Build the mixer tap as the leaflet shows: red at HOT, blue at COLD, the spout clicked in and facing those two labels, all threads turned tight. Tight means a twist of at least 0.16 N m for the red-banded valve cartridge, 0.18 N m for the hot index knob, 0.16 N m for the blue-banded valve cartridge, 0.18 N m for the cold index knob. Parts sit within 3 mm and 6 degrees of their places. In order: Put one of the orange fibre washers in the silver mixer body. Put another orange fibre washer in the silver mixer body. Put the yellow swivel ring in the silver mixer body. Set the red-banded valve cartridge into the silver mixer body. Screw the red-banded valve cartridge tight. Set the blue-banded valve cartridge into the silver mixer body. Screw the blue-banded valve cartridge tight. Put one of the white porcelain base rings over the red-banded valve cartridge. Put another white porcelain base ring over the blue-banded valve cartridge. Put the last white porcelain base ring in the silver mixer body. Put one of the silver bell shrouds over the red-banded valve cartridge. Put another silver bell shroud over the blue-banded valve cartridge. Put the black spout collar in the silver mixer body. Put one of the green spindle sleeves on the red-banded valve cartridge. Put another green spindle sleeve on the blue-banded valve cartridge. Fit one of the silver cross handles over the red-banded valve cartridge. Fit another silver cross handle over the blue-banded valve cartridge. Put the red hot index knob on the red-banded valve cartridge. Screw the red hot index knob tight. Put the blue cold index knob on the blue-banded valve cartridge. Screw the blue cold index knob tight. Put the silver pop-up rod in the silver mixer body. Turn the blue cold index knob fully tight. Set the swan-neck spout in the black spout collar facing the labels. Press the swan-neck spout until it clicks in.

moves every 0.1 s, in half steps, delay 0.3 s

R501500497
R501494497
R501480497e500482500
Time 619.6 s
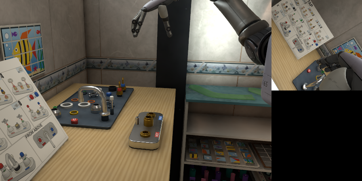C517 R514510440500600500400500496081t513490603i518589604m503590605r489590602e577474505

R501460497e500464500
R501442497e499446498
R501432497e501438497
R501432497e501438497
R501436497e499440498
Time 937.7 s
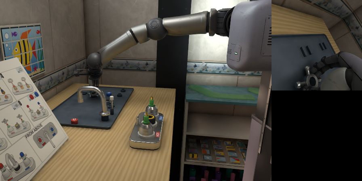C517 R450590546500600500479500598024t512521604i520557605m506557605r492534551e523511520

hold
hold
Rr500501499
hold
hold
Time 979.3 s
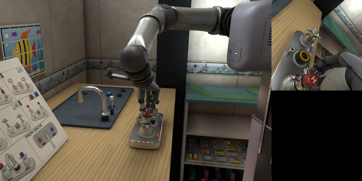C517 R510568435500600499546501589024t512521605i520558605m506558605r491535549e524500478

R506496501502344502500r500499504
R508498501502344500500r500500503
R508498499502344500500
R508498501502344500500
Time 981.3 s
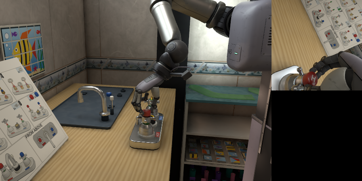C517 R511568435501600500401501484019t512524604i521556605m505555604r492534554e525478501

R506498497502654500500r500500498
R504498497500654500500
R502498500500654500500r500500498
R500498500500656500500
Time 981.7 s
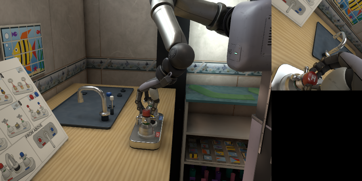C517 R511568435500600500423500564018t512525604i520556605m505555605r492534551e525484485

R498498500500656500500
R498498502500656500500r500501498
R496498503502630500500t502509498i499494499m500496499r500500499
R498498502502584500500t501500500i500501500m500500501r500500501
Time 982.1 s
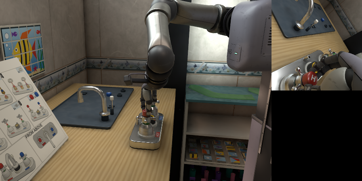C517 R511568434500600499497501600018t512525604i521556605m505555605r492534549e525493477

R498498502500516500500t500499500i500502500m500502500
R500500502500444500500t501498500i500503500m500503500
R500500502498390500500t501497500i500504500m500504500
R502498500500358500500t501494500i500506500m500507500r500500501
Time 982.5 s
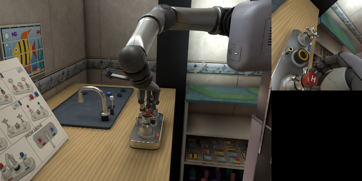C517 R510568434500600500559500581021t511523604i521556605m505555605r492534549e524500477

R504498499500348500500t501493500r500500504
R506498499500344502500t501495500r500500505
R508498501500344502500t501498500
R508498501500344500500i499500500r500500502
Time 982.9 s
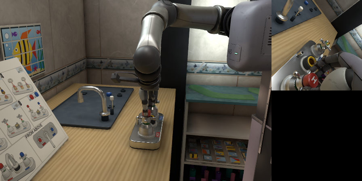C517 R510568435500600499508501600031t512518604i521562605m505561605r492534550e525497477

R508498501502344500500r500500501
R508498499502344500500e497452574
R508498501502344500500r500500501e498456590
R509496504500346500500
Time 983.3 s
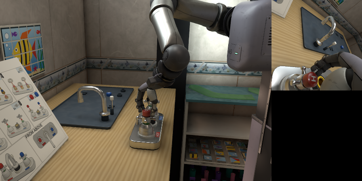C517 R511568435500600499431500572036t513515604i520563605m505564605r492534555e525487481

R505496505500346500500t500502500i500499500m500499500
R496498501500344500500t500509499i500496499m500496499r500500499
R491500497500370500500t500503500i500498500m500499500r500499500
R491500496500414500500t500509498i500495499m500496499r500500498
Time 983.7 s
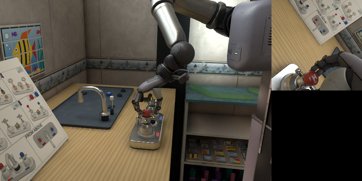C517 R511568435500600500400500496036t513515604i520563605m505564605r492534556e525480494

R495500497498458500500t500497501i500500501m500500501r500500501
Rt500497501r500500501
Rt500495501r500500501
Rt500498500i500501500
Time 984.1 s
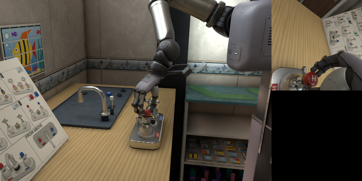C517 R510568435500600500424500435025t513522603i520559605m505560604r492534554e526475507

Rt500505500i500494500m500495500
Ri500493500
Rt500505500i500493500m500494500
Rt500501500i500498500m500498500
R502498498500508500500t500507498i499495498m500497498r500500499
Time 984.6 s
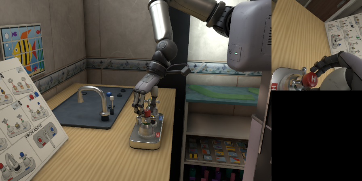C517 R510568435500600500426500433029t513518605i520560606m505560606r492534556e527475508

R502498500502548500500t501515496i499491497m500494497r500500497e492512481
R504498501502594500500t502520493i499489496m500492496
R506496501500630500500
R510496500500648502500t503513497i498491498m500495499r500500498
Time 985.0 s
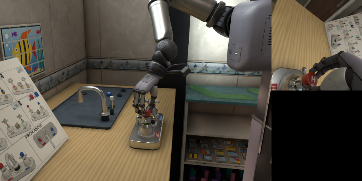C517 R510568435500600500426500433021t513522605i520555606m505555605r492534555e526475508

R510496498500652502500t503514496r500500498
R512496498502654502500t504516495i498489497m500494498r500500498
R509498496502656502500t504518494i498488496m500492497r500500498
R508498497502656500500i498487496r500500498
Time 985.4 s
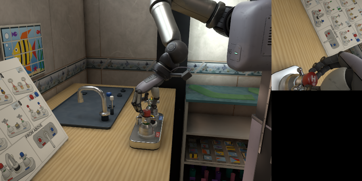C517 R510568435501600499401501485019t511524604i521555606m505554604r492534552e525479499

R506498497500656500500r500501498
R504498497500656500500r500501498
R502498498500656500500
R500498498500656500500
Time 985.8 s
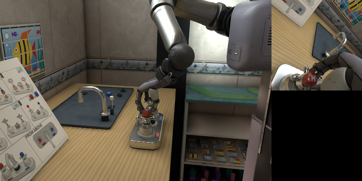C517 R511568435500600500423500564018t512524604i520555606m505555605r492534550e525485484

R498498500500656500500t504518494r500501499
R496498501500648500500t503514496i498490497m499494498
R496498501500608500500t501505499i499497499m500498499
R496498503500554500500t500499500i500501500m500501500r500499501
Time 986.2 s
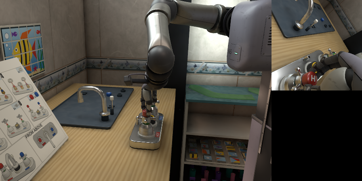C517 R511568434500600500497500600018t512524604i520555606m506554605r492535548e525494477

R498500502500478500500t500498500i500502500m501502500
R500500502500414500500t501497500i500504500m500503500
R502500500500370500500t501497500i500505500m500504500
R504498499500350500500t501493500i500507500m500507500r500499503
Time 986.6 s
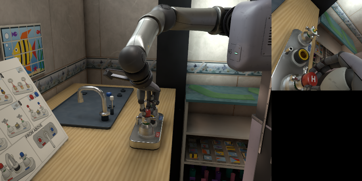C517 R510568434500600500559500581021t511522604i520556606m505555605r492535547e524500478

R506498499500346502500t501495500r500499505
R506496501500344502500r500499505e498448533
R508498501502344502500t500499500i500500499m500501500r500500504
R508498499502344500500
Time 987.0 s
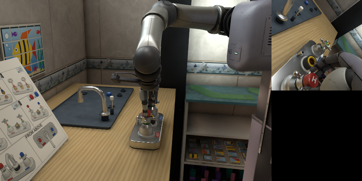C517 R510568435500600499508501600030t512518604i520562606m505560605r492534549e525496477

R508498499502344500500
R508498501500346500500r500500501
R508496501500346500500
R507496503500346500500t500503500i500498500m500497500
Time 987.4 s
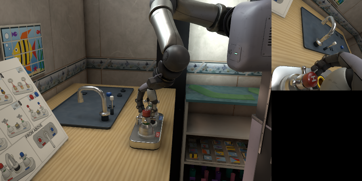C517 R511568435500600500430500572036t513515604i520563605m506564605r492533554e525487483

R500496502500344500500t500506499
R496498503500352500500t500503500i500498500m500497500e510476602
R494500499500390500500t500504500i500496500m500495500
R493502497500436502500i500496500m500495500
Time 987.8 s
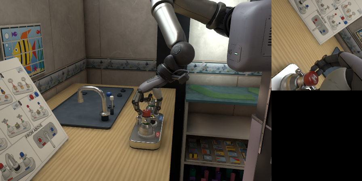C517 R511568435500600500400500496035t513515604i520563605m506563605r492533555e525479496

Rt500503500i500496500m500495500
R499500496500500500500t500503500i500496500m500495500
R502498498500546498500t500503500i500496500m500497500
R504498501500594498500t500501500i500501500m500499500
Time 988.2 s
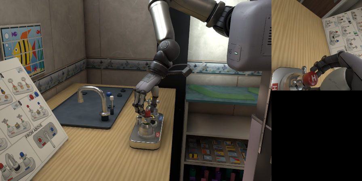C517 R511568435500600500424500435026t513520604i520559605m506558605r492533555e526476508

R506498501500632500500t501507498i499498499m500496498r500500499e488526421
R510498500500648502500t502515496i499494498m499492497r500500498
R512496498500654502500t503518494i499491497m499490495r500500497
R511496496500656502500i499491498m499490496
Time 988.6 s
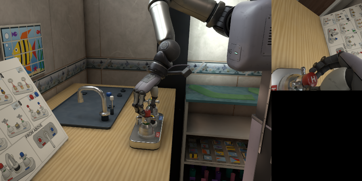C517 R510568435501600500415501448022t512521604i520556605m506555606r492533555e526477506

R509496494502656502500t503517495i498490498m500490496r500500498
R507496495502656500500r500500498
R505496495502656500500r500500498
R501496496500656500500r500500498
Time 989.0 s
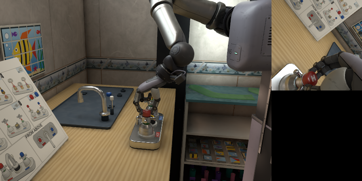C517 R511568435500600499403501526018t512525604i520556605m505554605r492533553e524482491

R499498496500658500500
R498498498500656500500r500501498
R498498498500656500500
R496498501500648500500t502513496i499493498m500493497
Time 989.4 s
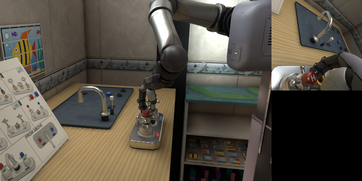C517 R511568435500600500456500590018t512524604i520556605m505554605r492534550e525491480

R496498501500610500500t501505499i500498499m500498499r500499501
R496498503500556500500t500499500i500501500m500501500
R498498500500478500500t501498500i500503500m500502500
R500500500500414500500t501497500i500504500m500503500
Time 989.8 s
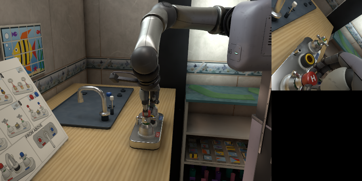C517 R511568434500600500538500593018t512524604i520556605m505554605r492534548e525499477

R502498500500370502500t501497500i500505500m500504500
R504498499500352500500t501494500i500505500m500507500r500500503
R504498501500346502500r500500504
R506498501500344500500r500500504
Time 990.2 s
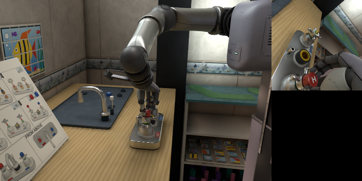C517 R510568435500600500546500589024t511521604i520558605m505557605r492533549e524500477

R508498501500344500500r500500503
R508498501502344500500
R508498499502344500500e496450570
R508498499502344500500
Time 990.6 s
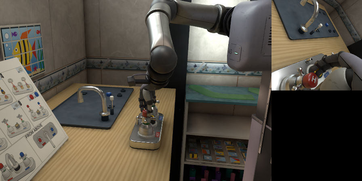C517 R510568435500600499467501594035t512516604i520563605m505563605r492533553e525492479

R509496502500344500500r500501501
R507494505500346500500m500499500
R501498504500346500500t501506499i500497499m500497499r500501500
R493500497500352500500t500502500i500498500m500498500
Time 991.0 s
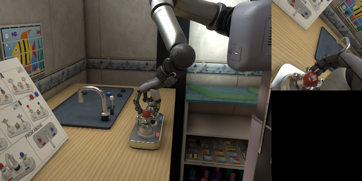C517 R511568434500600500407500537036t512515604i520563605m505564605r492533555e524483489

R491502496498390502500t501507499i500497500m500497499r500500499
R493500497498436502500t500499501i500500501m500499501r500499500
Rt500505500i500498500m500497500
Rt500497500i500501500m500501500
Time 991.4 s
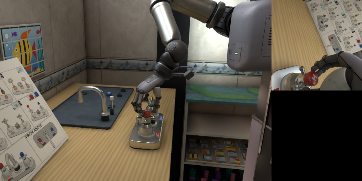C517 R511568435501600500410501456031t513518604i520561605m505562605r492534555e525477504

Rt500498500m500501500
Ri500501500
Rt500504500i500495500m500495500
R502500498i500495500
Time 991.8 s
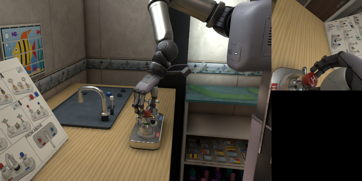C517 R510568435500600500426500433027t513521604i520560605m505560605r492533555e526476509

Ri500495500m500495500
Rt500499500m500498500
R502498500500526500500t500506499i499497499m500498499
R504498501500570498500t501514496i499494498m500495497r500500498
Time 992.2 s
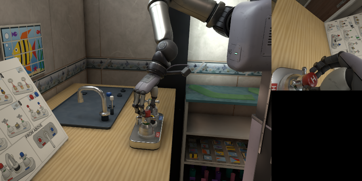C517 R510568435500600500426500433023t513521604i520557605m505556605r492533555e526476509

R506498501500614498500t502519494i499492497m500492496e488522435
R508496501500640500500r500500497
R510496498502652502500i499490497m499491497
R510496498502654502500i498491498r500500498
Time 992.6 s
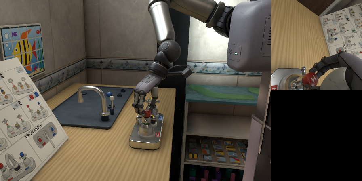C517 R510568435500600500415500448019t512524604i520556605m505555604r492533554e526477507

R510496498502656502500r500500498
R509496496500656500500r500500498e501556416
R508496497500656500500e502562431
R504496497500656500500i499489497r500501498
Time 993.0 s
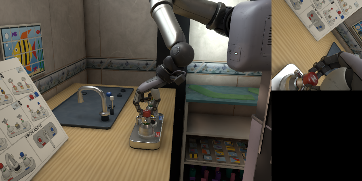C517 R511569435500600500404500526018t512524603i520556605m505555604r492533551e524481493

R502496500500656500500
R502498500502656500500e506546464
R500496500500656500500t501516495i498490497r500501499
R498496500500654500500
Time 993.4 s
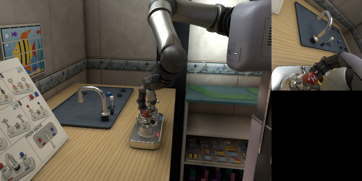C517 R511568434500600500456500590018t513524604i520556605m504554605r492534549e524490481

R498498500500630500500t500509498i499495499m500496499
R498498500500586500500t501500500i501500500m500500501r500499501
R500498500500516500500t501499500i501502500m500501500
R502500500500444500500t501498500i500503500m500502499e506478489
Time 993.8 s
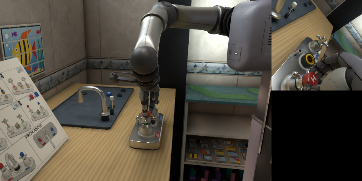C517 R510569434500600500538500592018t513524604i520555605m504554604r492535548e525498477

R502500500500388500500t501497500i500504500m500504499
R502498500500358500500t501494500i500506500m500507500r500500501
R504498501500348500500t500494500i499505500r500500504
R506498501500346500500r500500505
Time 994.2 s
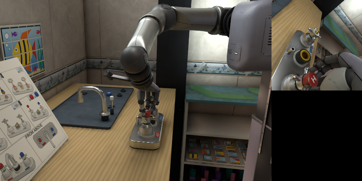C517 R510569434500600500546500589023t513521604i521558605m504556605r492534549e525500477

R508498501500344500500m501502500r500500504
R508498501500344500500r500500503
R508496499502344500500
R508498501502344502500
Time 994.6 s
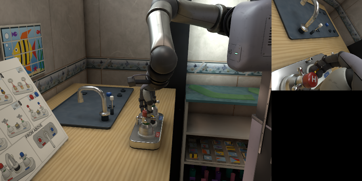C517 R510569435500600499467501594035t513515604i520563605m504563605r492534553e525491477

R508498501500344500500
R507498503500344500500
R505496503500346500500t500502500i500499500
R498496502500346500500t500508499i500496499m500497499r500500499e507474606
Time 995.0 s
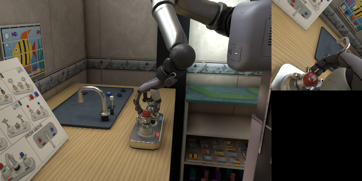C517 R511568435500600500407500537036t513515604i520563605m505564605r492534555e525482485

R496498501500370500500t500507500i500493500m500493500r500500501
R493500497500414500500t500506501i500496501m500490501
Rt500501501i500499501m500496501r500500501
Rt500502500i500502500m500502500
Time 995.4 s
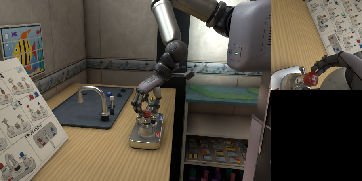C517 R511568435501600500410501456030t513519604i520561605m505562604r492534555e526475501

R502500498500522500500i500497499m500498499r500500499
R502500500500570500500t500507498i499494498m500495498r500500498
R504498499500614500500t501510497i499493498m500493498r500500497
R508498499500642500500t501510497i499494499e490528412
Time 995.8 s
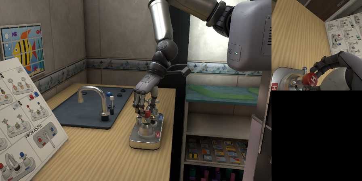C517 R510568435500600500426500433024t513522605i520559606m505558605r492534556e527474507

R510496498500652502500t502511497i499494499m499494498r500500498
R510496498500654502500t502513496i499493499m499494498r500500498
R510498498502656502500t502515496i499492498m500492498r500500498
R508498499502656500500t502516495i499491497m500491497r500500498
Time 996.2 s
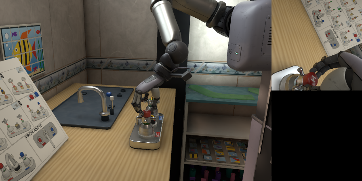C517 R510568435501600500401501485020t512524604i520556605m506555605r492534553e526476499

R508498497502656500500t502517495i499490497r500500498
R504498497500654500500r500500498
R502498498500654500500r500501498
R500498500500654500500
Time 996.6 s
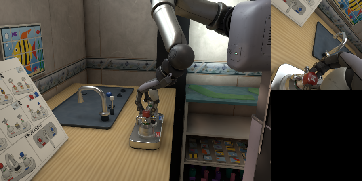C517 R511568435500600500423500564019t512525604i520556605m505555605r492534551e525483484

R500498500500656500500
R498498502500656500500t503517494r500501499
R498498502502630500500t501509498i499495499m500496499r500500499
R498498502502586500500t500501500i500501500m500501500r500499500
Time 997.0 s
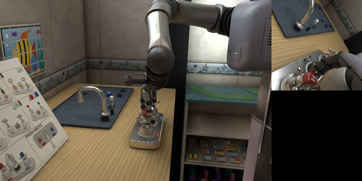C517 R511569434500600499497501600018t512524604i520556605m505555605r492535548e525492477

R500500502500516500500t500499500i500502500m500502500r500499501
R502500500500444500500t501498500i500504500m500503500r500500501
R502500500500388500500t501497500i500504500m500503500
R504498499500358500500t501494500i500506500m500506500r500500502
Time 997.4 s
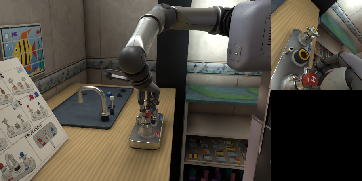C517 R510568435500600500559500581021t511523604i520556605m505556605r492535548e525499477

R504498499500348500500t501494500r500499504
R506498499500346500500m500504500r500499505
R506498501500344500500
R508498501500344500500r500500503
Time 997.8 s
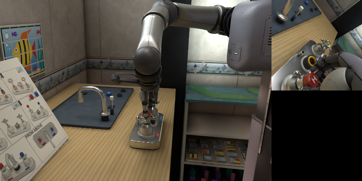C517 R510569435500600500508500600031t512518604i520562605m505561605r492535550e525496476

R508496501500344500500
R508498499500344500500
R508498501500344500500
R509496504500344502500
